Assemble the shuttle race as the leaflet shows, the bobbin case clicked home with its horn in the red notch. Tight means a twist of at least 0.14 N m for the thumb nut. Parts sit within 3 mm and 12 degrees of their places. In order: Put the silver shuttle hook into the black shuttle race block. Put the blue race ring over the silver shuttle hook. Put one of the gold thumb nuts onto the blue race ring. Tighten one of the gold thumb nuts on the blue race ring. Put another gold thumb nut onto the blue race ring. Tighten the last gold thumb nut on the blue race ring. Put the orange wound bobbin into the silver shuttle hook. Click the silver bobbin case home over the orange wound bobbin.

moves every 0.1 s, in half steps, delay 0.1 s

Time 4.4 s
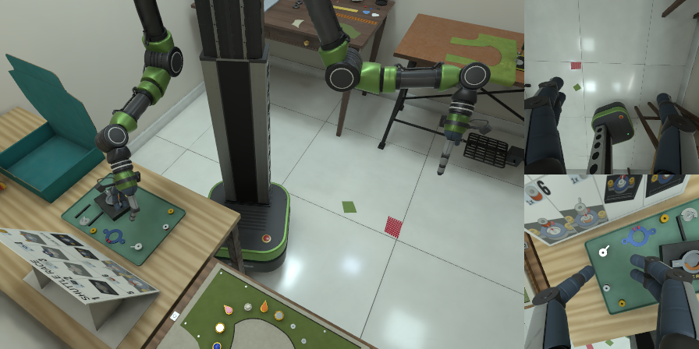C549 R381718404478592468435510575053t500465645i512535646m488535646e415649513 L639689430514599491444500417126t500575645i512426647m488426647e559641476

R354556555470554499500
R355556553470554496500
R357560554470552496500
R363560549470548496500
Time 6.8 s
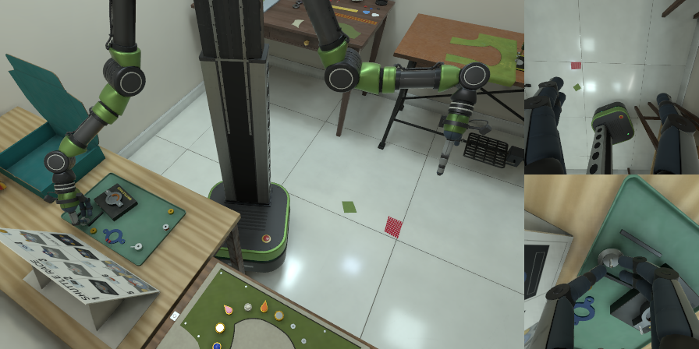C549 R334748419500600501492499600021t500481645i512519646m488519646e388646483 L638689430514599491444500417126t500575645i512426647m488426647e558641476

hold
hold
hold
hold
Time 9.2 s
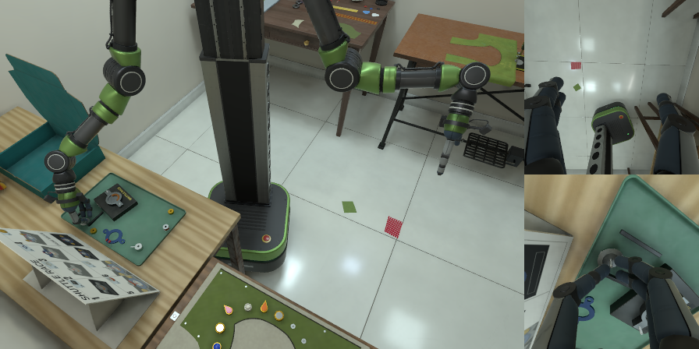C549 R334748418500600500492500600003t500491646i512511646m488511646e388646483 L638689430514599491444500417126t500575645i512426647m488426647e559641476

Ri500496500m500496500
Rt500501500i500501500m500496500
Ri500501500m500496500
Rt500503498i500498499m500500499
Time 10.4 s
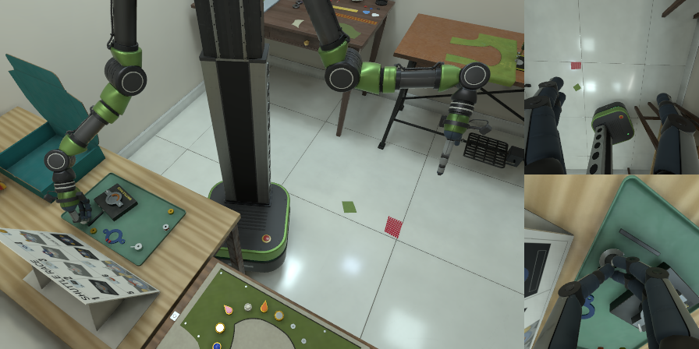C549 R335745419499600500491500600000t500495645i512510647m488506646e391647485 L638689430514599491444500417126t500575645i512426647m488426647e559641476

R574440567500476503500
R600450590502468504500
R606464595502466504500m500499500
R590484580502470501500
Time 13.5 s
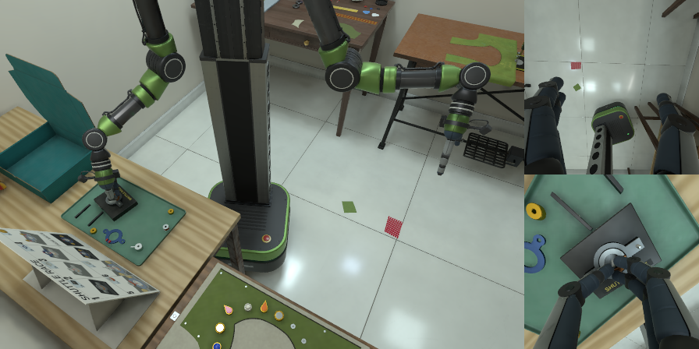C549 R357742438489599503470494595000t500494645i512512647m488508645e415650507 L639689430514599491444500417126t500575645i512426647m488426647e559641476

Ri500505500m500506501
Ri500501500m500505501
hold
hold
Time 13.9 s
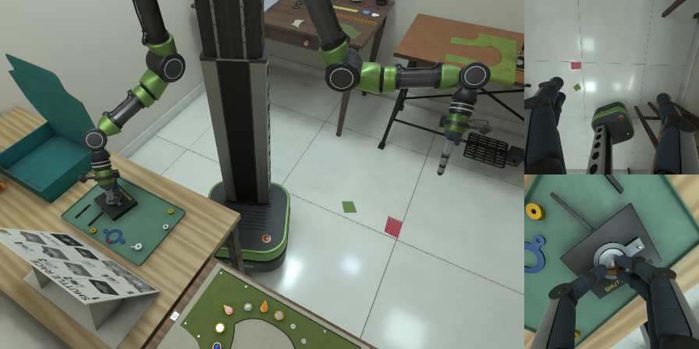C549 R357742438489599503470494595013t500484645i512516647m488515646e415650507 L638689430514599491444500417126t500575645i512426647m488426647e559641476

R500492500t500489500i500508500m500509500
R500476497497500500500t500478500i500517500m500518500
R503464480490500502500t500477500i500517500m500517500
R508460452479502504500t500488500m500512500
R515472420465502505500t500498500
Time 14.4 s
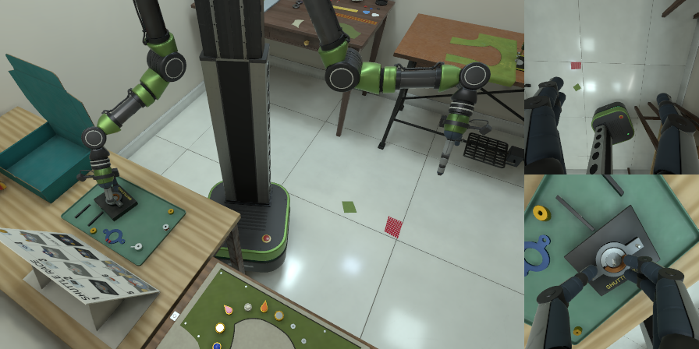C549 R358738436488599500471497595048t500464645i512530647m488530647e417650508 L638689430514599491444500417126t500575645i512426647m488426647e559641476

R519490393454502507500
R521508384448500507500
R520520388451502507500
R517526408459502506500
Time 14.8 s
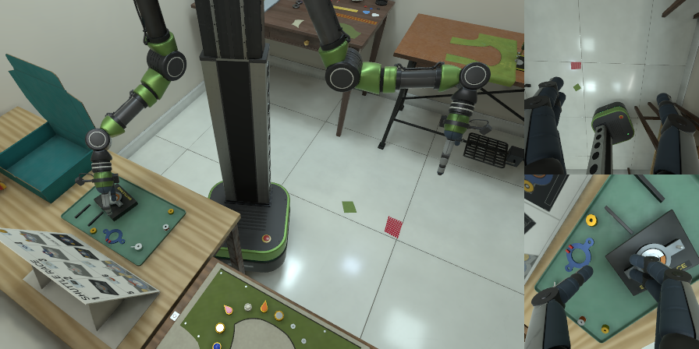C549 R361736418484596475471519594051t500465645i512533647m488533647e414650507 L639689430514599491444500417126t500575645i512426647m488426647e559641476

R511530432469502503500
R505526458480500502500
R501516480489500501500
hold
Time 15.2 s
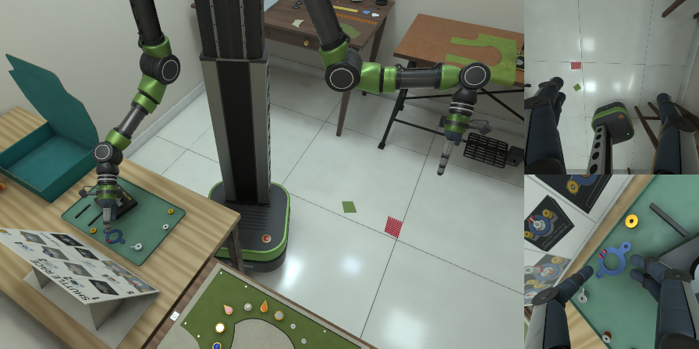C549 R363741406482590460471534589051t500465645i512533647m488533647e410650502 L638689430514599491444500417126t500575645i512426647m488426647e559641476

hold
hold
hold
hold
hold
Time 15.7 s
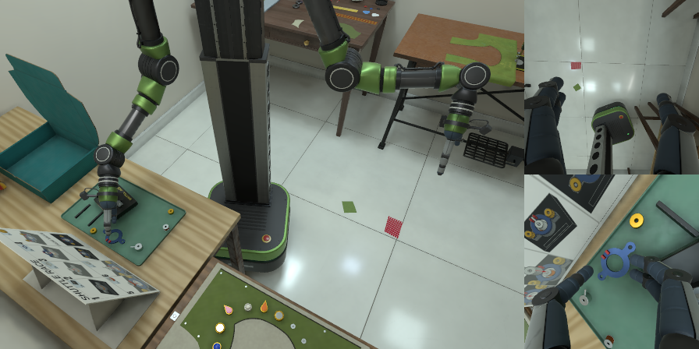C549 R363741405481589459471535589051t500465645i512533647m488533647e410650502 L638689430514599491444500417126t500575645i512426647m488426647e559641476

hold
R497500500
hold
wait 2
R498504496513502493500
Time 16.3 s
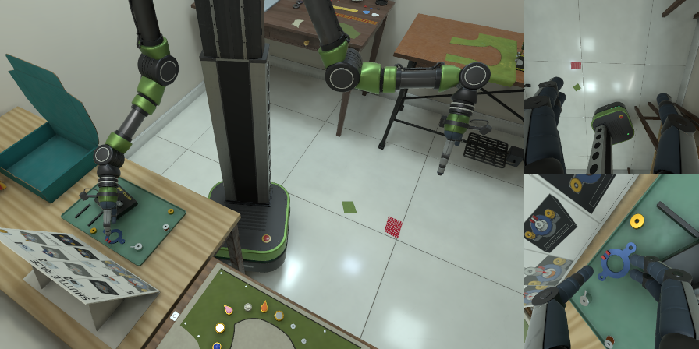C549 R363741405481589459471535589051t500465645i512533647m488533647e410650502 L638689430514599491444500417126t500575645i512426647m488426647e559641476

R499510492530502485500
R498520480553504476500
R496530479565506470500
R495536481558506475500
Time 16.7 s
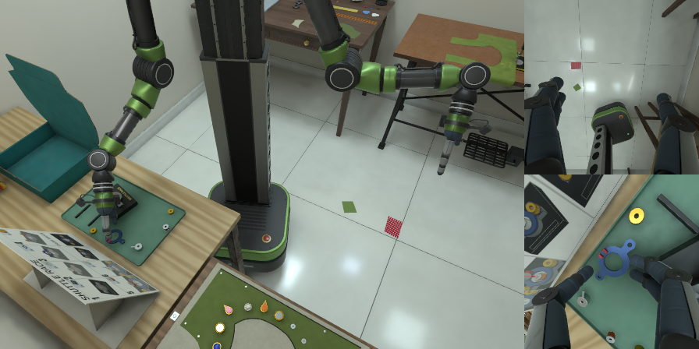C549 R363745403492598481475516595051t500465645i512533647m488533647e404649493 L639689430514599491444500417126t500575645i512426647m488426647e559641476

R496540489542506483500
R498530499
R500516503509502495500
hold
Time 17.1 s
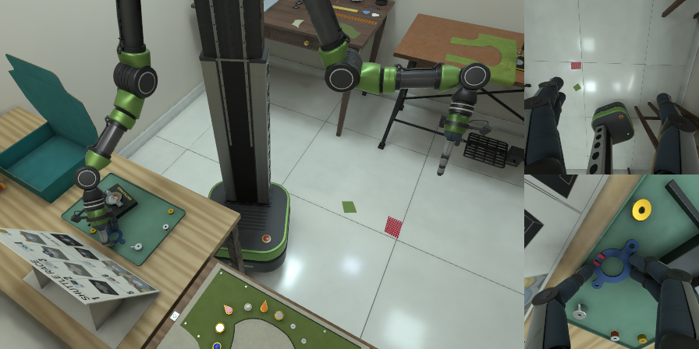C549 R363750402499600500478500598051t500465645i512533647m488533647e397647481 L638689430514599491444500417126t500575645i512426647m488426647e559641476

Rt500504500i500496500m500496500
Rt500505500i500495500m500495500
Rt500499500i500495500
Rt500498500i500499500m500499500
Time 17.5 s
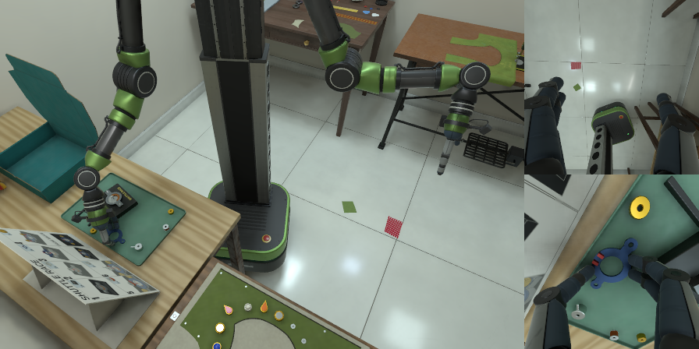C549 R363750402500600500478500598046t500467645i512531647m488530647e397647480 L639689430514599491444500417126t500575645i512426647m488426647e559641476

Rt500505499i500496499m500496499
Rt500507499
hold
Rt500506499i500495499m500495499
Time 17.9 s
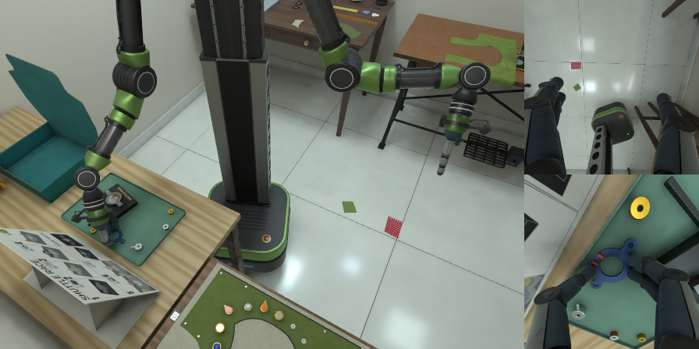C549 R363750402500600500478500598040t500471645i512529646m488529646e397647480 L639689430514599491444500417126t500575645i512426647m488426647e559641476

Rt500505499i500495499m500495499
Rt500505499i500494499m500494499
Rt500505499
Rt500506499i500493499m500493499
Rm500492499
R498494506t500507498i500492498
R495480516500502500500t500508498i500491498m500491498
R489460540500506500500
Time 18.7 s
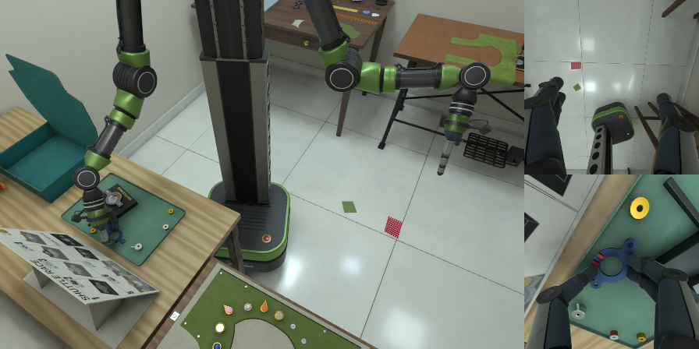C549 R363749402500600500478500598038t500472644i512528646m488528646e397647482 L638689430514599491444500417126t500575645i512426647m488426647e559641476

R482442573500512500500t500511497i500490498m500490497
R476434604500518500500
R471432628500522500500
R469442634500522500500
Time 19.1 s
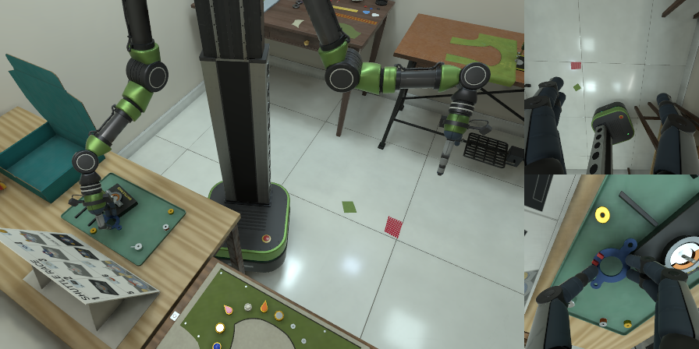C549 R360739417500600500487500599038t500472644i512528646m488528646e406650497 L638689430514599491444500417126t500575645i512426647m488426647e559641476

R471460633502522501500
R475486608503518500500
R482512573503512500500
R489522540
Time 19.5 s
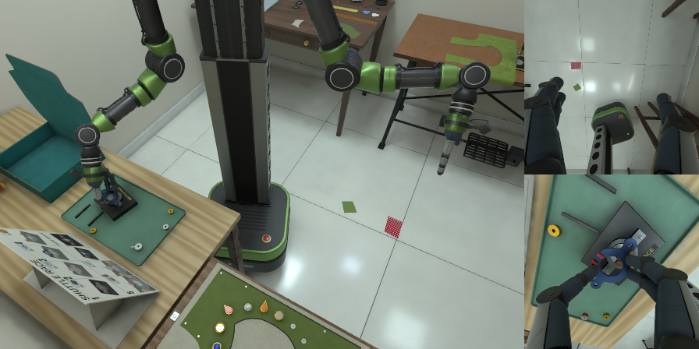C549 R356735436500600500498500600038t500472644i512528646m488528646e416650507 L639689430514599491444500417126t500575645i512426647m488426647e559641476

R493520518502504501500
hold
hold
R500500503
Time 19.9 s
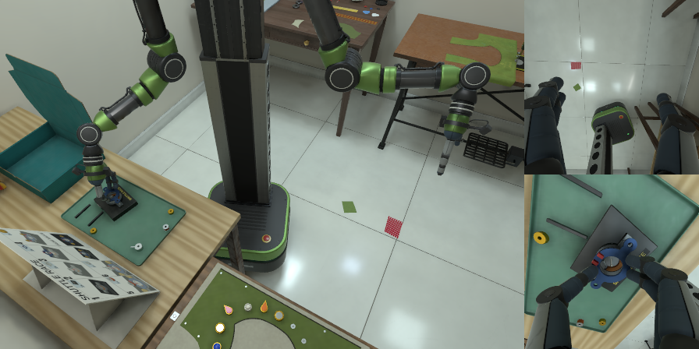C549 R355737438500600501500499600038t500472644i512528646m488528646e416650507 L638689430514599491444500417126t500575645i512426647m488426647e559641476

hold
hold
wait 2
R497504503500498500500
R497508503499498502500
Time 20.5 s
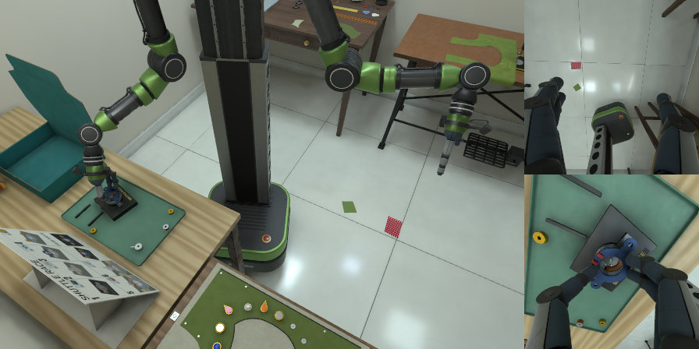C549 R355737438500600501500499600038t500472644i512528646m488528646e416650507 L638689430514599491444500417126t500575645i512426647m488426647e559641476

R497510503
R499510502
R499510502
R499512502
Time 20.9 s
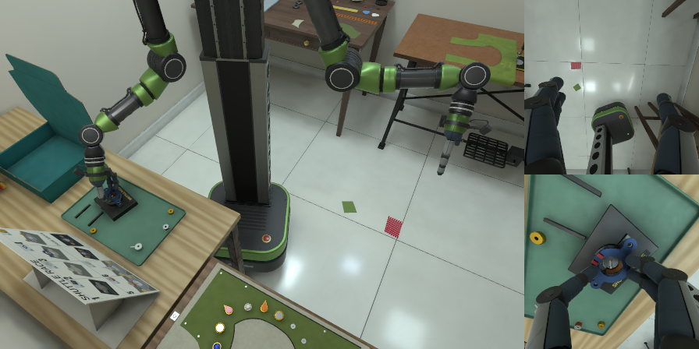C549 R355739438499600501499499600038t500472644i512528646m488528646e416650507 L638689430514599491444500417126t500575645i512426647m488426647e559641476

R499512502
R499512502
R499510502
R499510502
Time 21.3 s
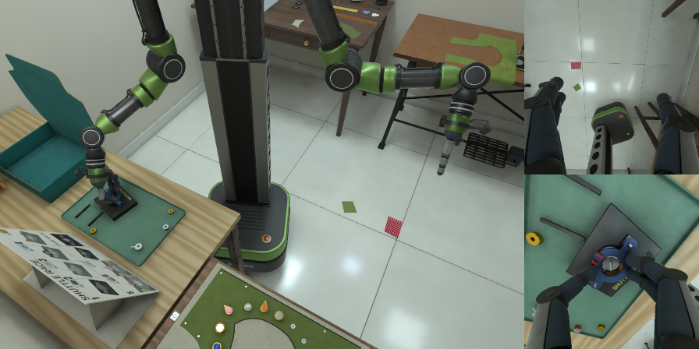C549 R355741438499600501499499600038t500472644i512528646m488528646e415650506 L638689430514599491444500417126t500575645i512426647m488426647e559641476

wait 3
Rt500509498i500492498m500491498
Rt500503499i500497499m500497499
Rt500496501i500503500m500503500
Rt500493501i500505500m500505500
Rt500492501i500506500m500506500
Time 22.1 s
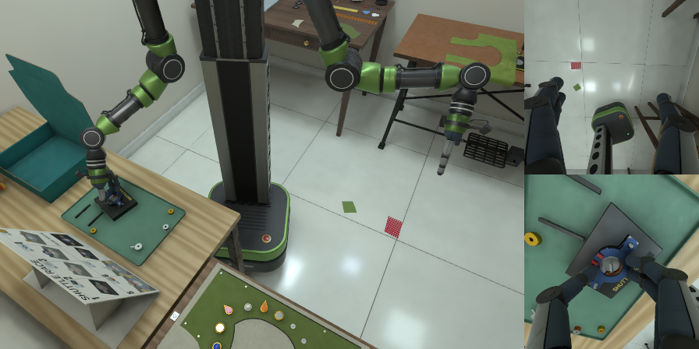C549 R355742438499600501499499600039t500472644i512528646m488529646e415650506 L639689430514599491444500417126t500575645i512426647m488426647e559641476

Rt500492501
Rt500494501m500502500
Rt500496501
R499490502t500499500
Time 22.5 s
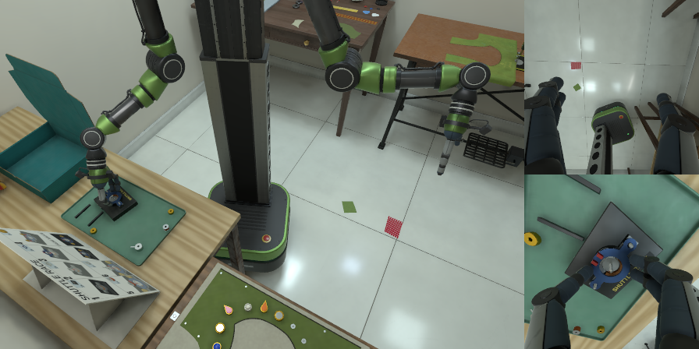C549 R355742438499600501499499600052t500464646i512533646m488534646e415650506 L638689430514599491444500417126t500575645i512426647m488426647e559641476

R499472502t500502500
R495450493495494503500
R489434478487482510500
R482440455477466520500t500508500i500492501m500492501
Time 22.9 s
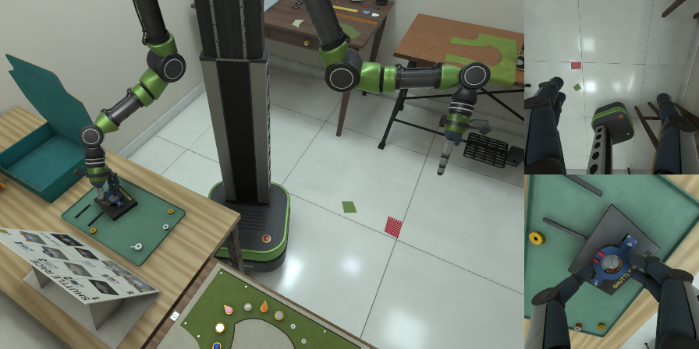C549 R355737437498600499497501600052t500464646i512534646m488534646e417650508 L638689430514599491444500417126t500575645i512426647m488426647e559641476

R474460433466450529500t500512500i500488501m500489501
R468488415462440538500t500512499m500488500
R466512408458436546500t500504499i500498499m500497499
R466532411461440548500t500508498i500494498m500494498
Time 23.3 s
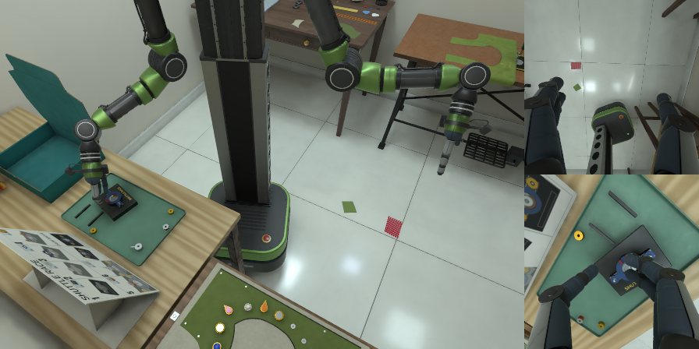C549 R351731426483596479468515594031t500476645i512524647m488524647e415650506 L639689430514599491444500417126t500575645i512426647m488426647e559641476

R469544421466448549500t500502500i500497500m500498500
R473550438475458541500t500507498i500493499m500494499
R481550457482472532500t500509497i500491498m500492498
R489540476489482520500t500501500i500499500m500499500
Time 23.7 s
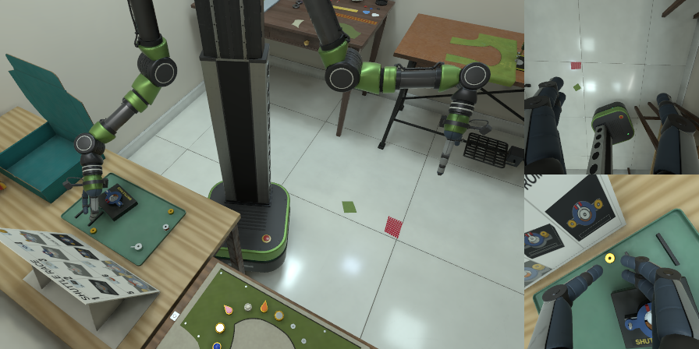C549 R345738412469584455438518576021t500480644i512519646m488520646e406650498 L638689430514599491444500417126t500575645i512426647m488426647e559641476

Rt500496502i500503501m500502501
R498508499
Rm500503501
hold
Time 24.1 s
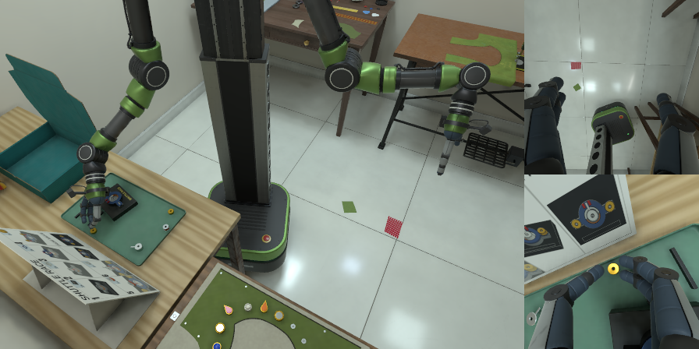C549 R344742410466580451433516572023t500479645i512520646m488519646e404650496 L638689430514599491444500417126t500575645i512426647m488426647e559641476

hold
R497502497512500492500
R497504495524500483500
R495504491544500471500
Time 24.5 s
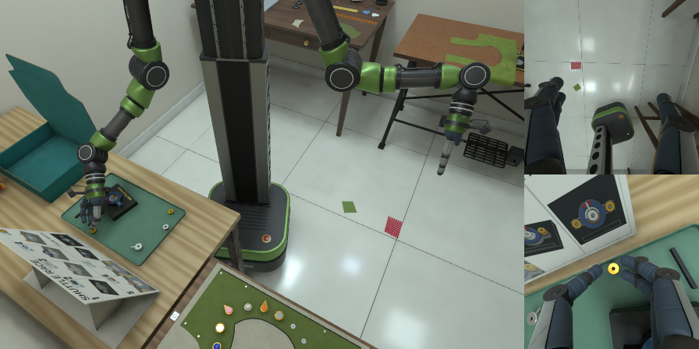C549 R344742409468582453433516573024t500478645i512520646m488521646e402650495 L638689430514599491444500417126t500575645i512426647m488426647e559641476

R493508489556500463500
R490510487565500457500
R492516488565500457500
R493522492550502466500
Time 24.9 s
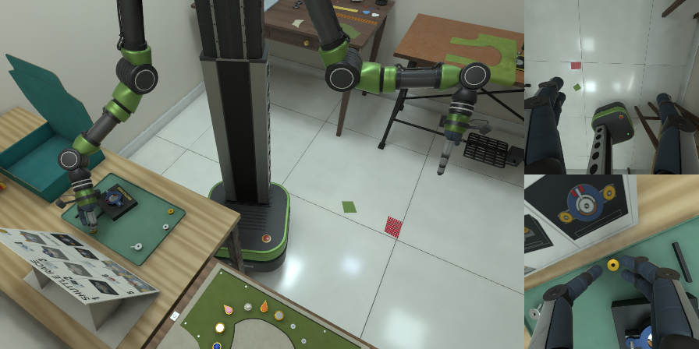C549 R344744408487597481435506576025t500478645i512520646m488521646e389645481 L638689430514599491444500417126t500575645i512426647m488426647e559641476

R497526497532502479500
R499520502
R500512503505500497500t500504500i500496500m500496500
Rt500505500i500495500
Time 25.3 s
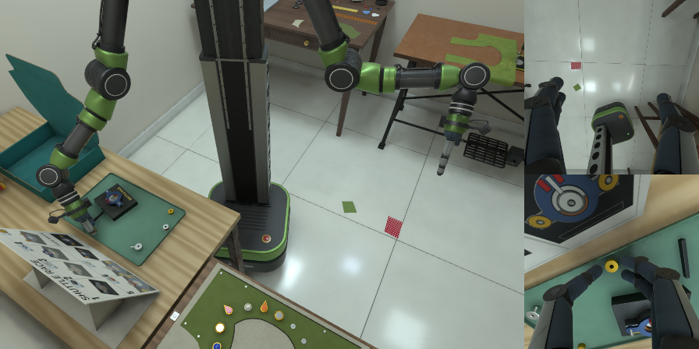C549 R343748407499600500436500577025t500478645i512520646m488521646e380639470 L638689430514599491444500417126t500575645i512426647m488426647e559641476

Rm500495500
Rt500505500i500495500m500495500
Rt500505500i500495500m500495500
Rt500505500i500495500m500495500
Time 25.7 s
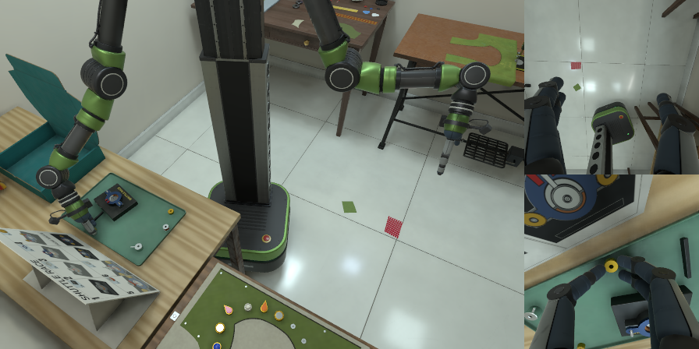C549 R344749407500600500436500577013t500484645i512515647m488515646e379639469 L638689430514599491444500417126t500575645i512426647m488426647e559641476

Rt500505500i500495500m500495500
Rt500499500i500495500m500495500
Rt500501500i500499500m500499500
Rt500505498i500496498m500497498
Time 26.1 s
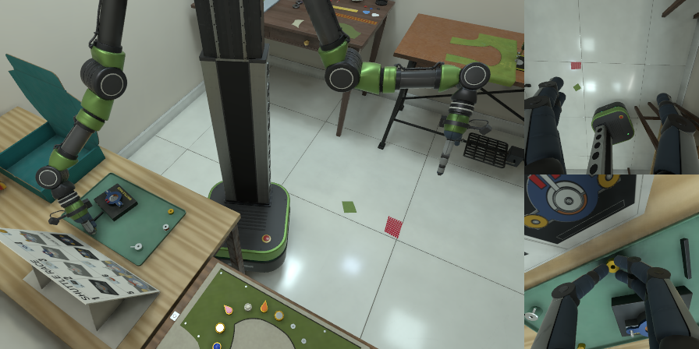C549 R344749407500600500436500577007t500487646i512511647m488511647e379639469 L638689430514599491444500417126t500575645i512426647m488426647e559641476

Rt500508497
Ri500496498m500496498
Rt500506498i500495498
Rt500505498i500494498m500495498
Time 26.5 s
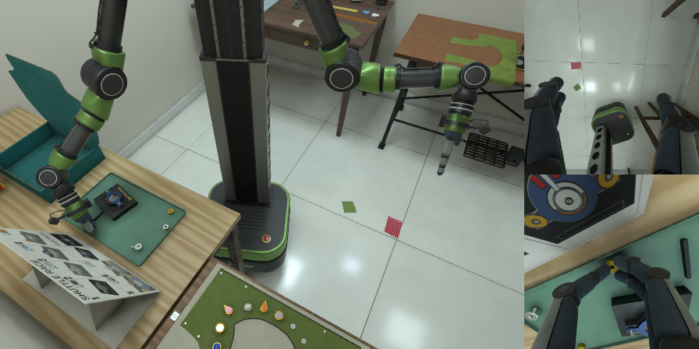C549 R344749407500600500436500577003t500490644i512511647m488511646e379639469 L638689430514599491444500417126t500575645i512426647m488426647e559641476

Rt500506498m500494498
Rt500507498i500493498m500493498
Rt500508497i500493497
R501492506500494500500
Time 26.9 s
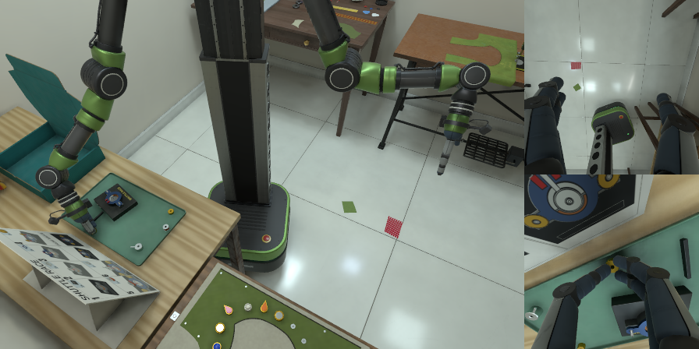C549 R344748407500600500436500577003t500491645i512511647m488511647e379639469 L638689430514599491444500417126t500575645i512426647m488426647e559641476

R501478511500484500500t500509496i500491496m500491496
R501466524500464500500
R503460541500438500500t500511495i500490496m500490496
R503462557500416500500
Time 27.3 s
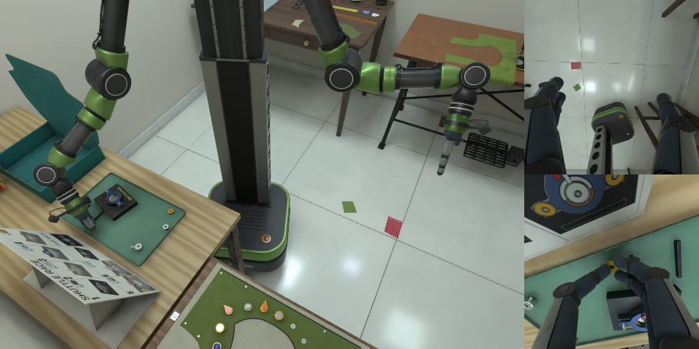C549 R344744410500600500424500565003t500490645i512511647m488511647e382641473 L638689430514599491444500417126t500575645i512426647m488426647e559641476

R505468568501398498500
R505472571501390498500
R505476573501386498500
R507478575501386498500
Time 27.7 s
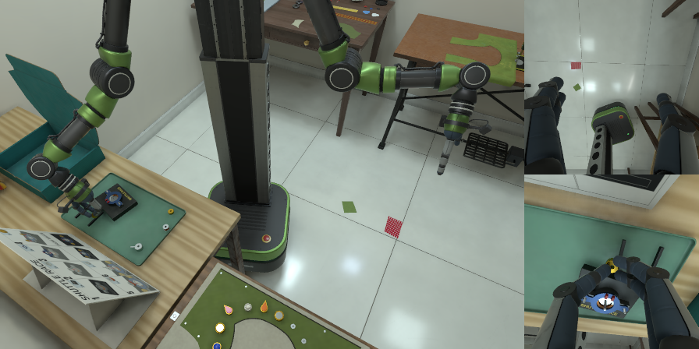C549 R345739421499600500400499509003t500490645i512511647m488511647e383642476 L638689430514599491444500417126t500575645i512426647m488426647e559641476

R507480575501386498500
R507482575501384498500
R507484575501384498500
R506488572503388500500
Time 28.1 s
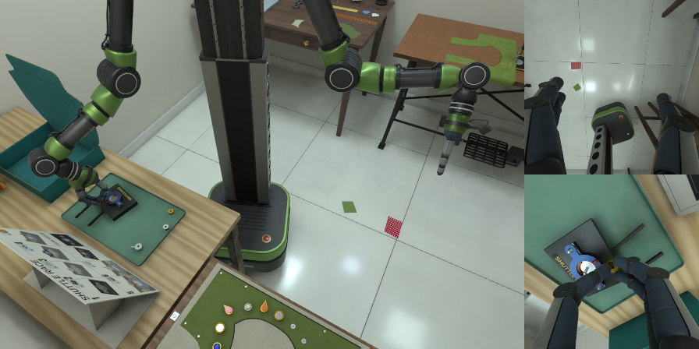C549 R346736434500600499416499445003t500490645i512511647m488511647e387645480 L638689430514599491444500417126t500575645i512426647m488426647e559641476

R506490566503396500500
R506496556503412500500
R503502544502434501500
R503506528500458500500
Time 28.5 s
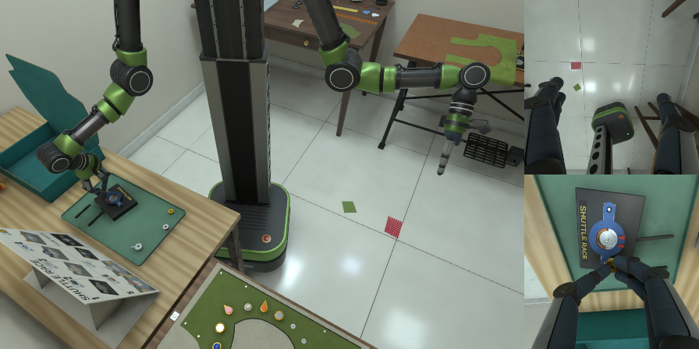C549 R348735443500600500456500410003t500490645i512511647m488511647e395647486 L638689430514599491444500417126t500575645i512426647m488426647e559641476

R500504516500478500500
hold
hold
hold
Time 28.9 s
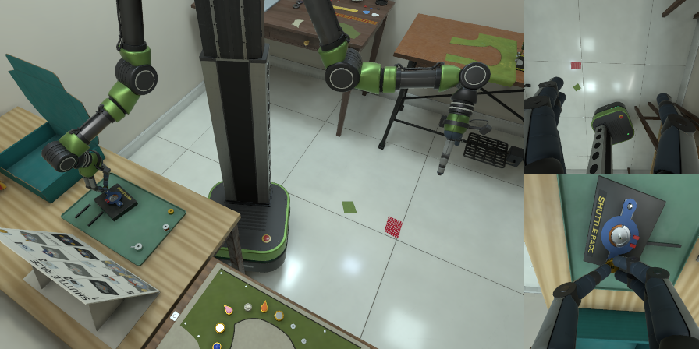C549 R348736445500600500465500406003t500490645i512511647m488511647e396648487 L638689430514599491444500417126t500575645i512426647m488426647e559641476

R499502502
R499504502
R497506503
R497508503
R499510504
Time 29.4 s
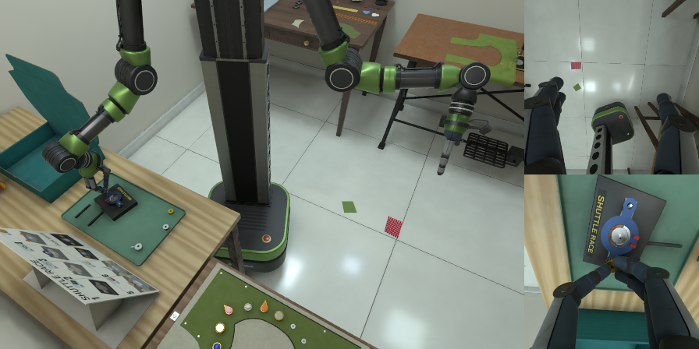C549 R348736445500600500465500406003t500490645i512511647m488511647e396648487 L638689430514599491444500417126t500575645i512426647m488426647e559641476

R500510503
R500512503
R499512502
R499512502
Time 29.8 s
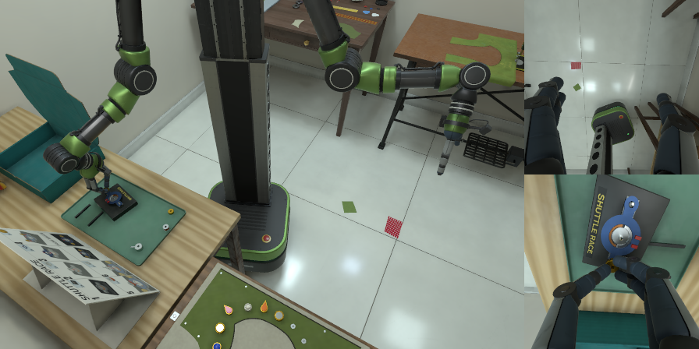C549 R348738445500600500465500406003t500490645i512511647m488511647e395648486 L638689430514599491444500417126t500575645i512426647m488426647e559641476

hold
R499500502
hold
hold
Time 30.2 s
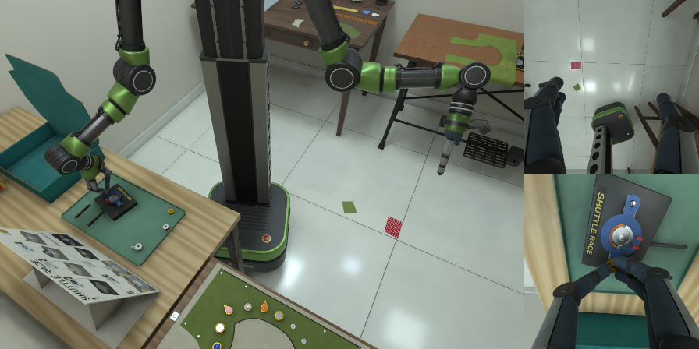C549 R348739445500600500465500406003t500491644i512511647m488511647e395648486 L639689430514599491444500417126t500575645i512426647m488426647e559641476

hold
hold
hold
R499500502499546502500t500513494i500488495m500488495
